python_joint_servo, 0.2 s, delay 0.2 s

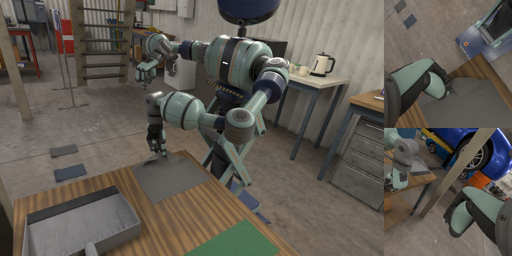R joints 85 64 -76 143 -127 77 -113, 449 -172 1056, 17 4 -99, 95 25 17, 0, tips 21 44 80, 18 48 125, 6 44 74, -10 40 66. L joints 68 26 -76 94 67 -99 -25, 505 131 879, 1 67 -74, -1 74 67, 0, tips 16 -43 122, 22 -57 125, 7 -56 125, -11 -44 56. Torso joints 408. Camera 849 758 1379, -53 -71 -46, -82 56 9
right.servo_j([1.484, 1.109, -1.322, 2.501, -2.214, 1.350, -1.975])
right.gripper.move(0.000)
right.move_thumb(0.021, 0.044, 0.080)
right.move_index(0.018, 0.048, 0.125)
right.move_middle(0.006, 0.044, 0.074)
right.move_ring(-0.010, 0.040, 0.066)
left.servo_j([1.189, 0.448, -1.329, 1.636, 1.172, -1.724, -0.441])
left.gripper.move(0.000)
left.move_thumb(0.016, -0.043, 0.122)
left.move_index(0.022, -0.057, 0.125)
left.move_middle(0.007, -0.056, 0.125)
left.move_ring(-0.011, -0.044, 0.056)
torso.move(0.408)

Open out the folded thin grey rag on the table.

right.move_middle(0.007, 0.044, 0.075)
left.servo_j([1.189, 0.446, -1.329, 1.635, 1.172, -1.725, -0.439])
left.gripper.move(0.027)
left.move_thumb(0.015, -0.024, 0.124)
left.move_index(0.024, -0.069, 0.125)
left.move_middle(0.006, -0.069, 0.125)
left.move_ring(-0.010, -0.041, 0.064)
